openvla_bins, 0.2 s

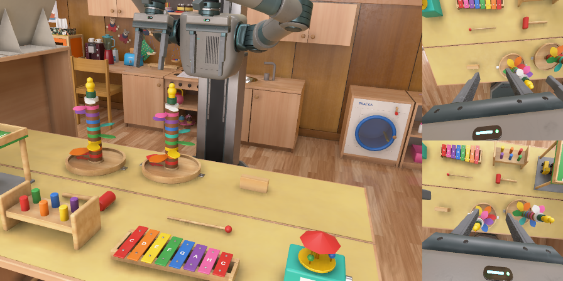R -212 -256 1225, -13 98 13, -94 -16 30, 80. L -13 -220 1132, -4 93 37, -97 -12 20, 76. Base. Camera 639, 4 -93 -37

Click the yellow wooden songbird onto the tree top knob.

117 127 116 128 128 128 160 128 128 128 128 128 128 152 128 128 128
